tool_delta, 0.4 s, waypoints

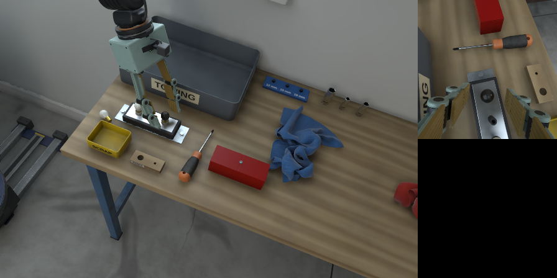R -37 750 610, 31 91 -26, -65 0 -76, 68. Camera 825, 10 81 57, 99 -12 0

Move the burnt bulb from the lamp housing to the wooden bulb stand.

R500500500500500500460
